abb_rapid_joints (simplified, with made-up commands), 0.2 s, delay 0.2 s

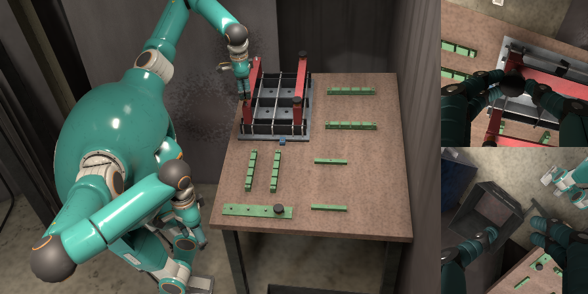R joints 28 111 14 132 -61 92 99, 310 -322 259, 0 0 -100, -68 73 0, 39, tips 0 -29 146, 12 27 147, -12 27 147. L joints 130 109 -105 136 -75 82 154, 328 333 195, 0 0 -100, -26 97 0, 23, tips 0 20 145, 12 -20 146, -12 -21 147. Torso joints 435. Base. Camera 652 -992 1267, -23 68 -69, 97 19 -14
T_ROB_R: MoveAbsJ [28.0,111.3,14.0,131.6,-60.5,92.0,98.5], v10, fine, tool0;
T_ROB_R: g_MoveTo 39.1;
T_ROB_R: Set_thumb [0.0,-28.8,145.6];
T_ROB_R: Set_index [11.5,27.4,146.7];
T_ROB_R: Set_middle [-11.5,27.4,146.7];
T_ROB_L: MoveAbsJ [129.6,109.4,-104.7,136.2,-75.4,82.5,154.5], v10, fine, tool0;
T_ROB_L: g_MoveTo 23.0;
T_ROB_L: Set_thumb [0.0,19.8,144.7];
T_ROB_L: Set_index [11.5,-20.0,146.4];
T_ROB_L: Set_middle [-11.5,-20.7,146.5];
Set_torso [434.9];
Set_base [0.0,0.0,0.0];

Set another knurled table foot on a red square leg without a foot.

T_ROB_R: MoveAbsJ [27.9,111.4,13.9,131.6,-60.5,91.9,98.5], v10, fine, tool0;
T_ROB_R: g_MoveTo 39.5;
T_ROB_R: Set_thumb [0.0,-29.2,145.8];
T_ROB_R: Set_index [11.5,27.7,146.8];
T_ROB_R: Set_middle [-11.5,27.7,146.8];
T_ROB_L: MoveAbsJ [129.1,109.3,-104.8,136.0,-75.8,82.3,155.9], v10, fine, tool0;
T_ROB_L: g_MoveTo 8.2;
T_ROB_L: Set_thumb [0.0,-12.1,127.7];
T_ROB_L: Set_index [11.5,7.0,134.5];
T_ROB_L: Set_middle [-11.5,7.3,134.5];
Set_base [0.0,0.2,0.0];
